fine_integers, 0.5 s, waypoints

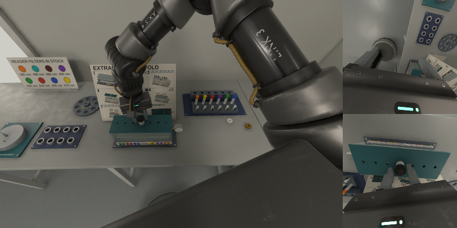R 481 -25 166, 0 0 -100, 4 100 0, 36. L 420 420 380, -1 0 -100, 92 -39 0, 110. Base. Head -21 52. Camera 121 -27 622, 57 -22 -79, -36 -93 0
48103,-2484,16577,668,31400,31,3626,42035,41959,38028,-26176,-17370,107,11000,0,0,0,-3703,9065

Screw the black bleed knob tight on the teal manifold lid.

48112,-2401,16619,720,31399,35,26,42033,41932,38044,-26177,-17372,103,11000,4,0,3,-3686,9058
